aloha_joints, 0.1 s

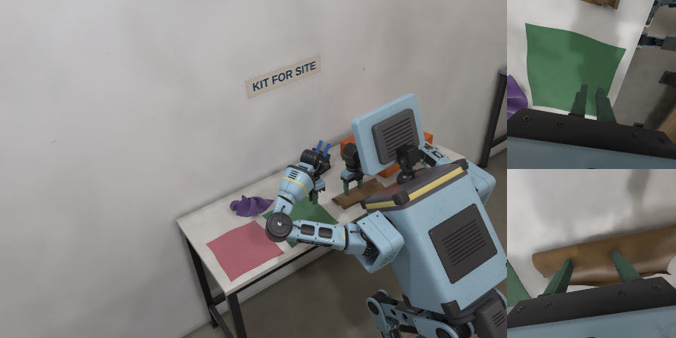R joints 137 11 -81 100 -79 98 -90, 451 16 30, 0 0 -100, 1 -100 0, 69. L joints 147 58 -73 120 -64 113 -22, 413 270 123, 1 1 -100, -100 1 -1, 17. Torso joints 215. Base. Camera -668 1016 1213, 75 -34 -56, -49 -86 -13
[2.559, 1.009, -1.271, 2.097, -1.124, 1.967, -0.382, 0.15, 2.396, 0.195, -1.422, 1.752, -1.383, 1.716, -1.570, 0.63, 0.215, 0.000, 0.000, 0.000]

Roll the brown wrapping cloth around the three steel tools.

[2.559, 1.008, -1.272, 2.096, -1.125, 1.967, -0.383, 0.15, 2.390, 0.194, -1.428, 1.735, -1.393, 1.714, -1.589, 0.63, 0.215, 0.000, 0.000, 0.000]
